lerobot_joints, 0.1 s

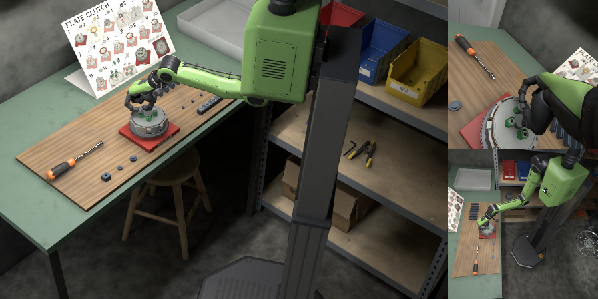R joints 2 7 98 -64 12, 503 -216 964, 0 0 -100, 98 -18 0, 0, tips 9 36 106, 27 55 108, 7 45 69, -10 42 62. Torso joints 931. Base. Camera -66 1304 2317, 13 -71 -69, -98 -21 4
{"j1.pos": 2.4, "j2.pos": 7.4, "j3.pos": 97.8, "j4.pos": -64.0, "j5.pos": 12.4, "grip.pos": 0, "thumb_x.pos": 8.8, "thumb_y.pos": 36.3, "thumb_z.pos": 105.8, "index_x.pos": 27.0, "index_y.pos": 55.0, "index_z.pos": 108.0, "middle_x.pos": 6.5, "middle_y.pos": 44.6, "middle_z.pos": 68.8, "ring_x.pos": -10.4, "ring_y.pos": 41.8, "ring_z.pos": 61.9, "t1.pos": 930.6, "forward.pos": 0.0, "left.pos": 0.0, "turn_left.pos": 0.0}

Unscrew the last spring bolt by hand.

{"j1.pos": 2.3, "j2.pos": 7.3, "j3.pos": 97.9, "j4.pos": -63.9, "j5.pos": 12.4, "grip.pos": 3, "thumb_x.pos": 13.5, "thumb_y.pos": 33.4, "thumb_z.pos": 105.8, "index_x.pos": 23.4, "index_y.pos": 59.3, "index_z.pos": 107.9, "middle_x.pos": 6.5, "middle_y.pos": 44.7, "middle_z.pos": 68.1, "ring_x.pos": -10.4, "ring_y.pos": 41.8, "ring_z.pos": 62.0, "t1.pos": 930.6, "forward.pos": 0.0, "left.pos": 0.0, "turn_left.pos": 0.0}
